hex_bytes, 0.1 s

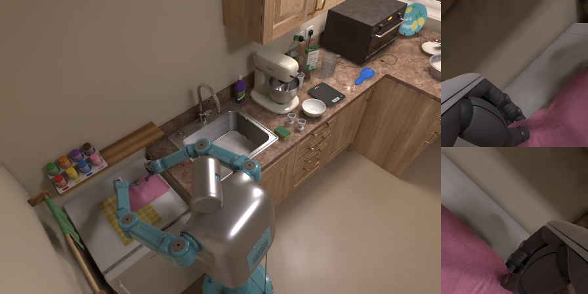R -516 1521 1146, -8 99 10, -62 -13 77, 0, tips 15 39 123, 21 54 125, 4 54 125. L -665 1509 1026, -8 99 11, 62 13 -77, 1, tips 16 -39 123, 22 -53 125, 4 -55 125. Base. Camera 2399, -5 75 66, 100 6 0

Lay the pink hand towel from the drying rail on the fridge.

7FD7FE80A7EF7F97FEFF8800800800800800800800800800800800800800800800FF0800800800800800800800800800800800800
